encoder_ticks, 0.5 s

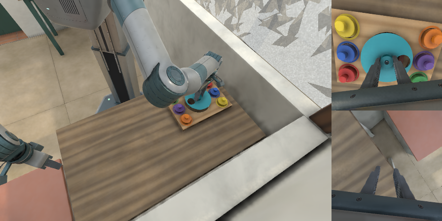R joints 75 0 -100 62 -99 75 -113, 657 73 99, 0 0 -100, -5 -100 0, 38. L joints 76 32 128 118 116 70 79, 132 631 71, 0 0 -100, 84 -54 0, 34. Torso joints 892. Base. Camera 681 547 804, -49 -9 -87, -23 97 3
2907,2048,915,2755,923,2899,767,38,2915,2411,3506,3390,3372,2844,2943,34,892,0,0,2048

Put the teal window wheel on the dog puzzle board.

2907,2048,915,2755,923,2899,767,38,2897,2412,3531,3371,3388,2833,2947,29,892,0,0,2048
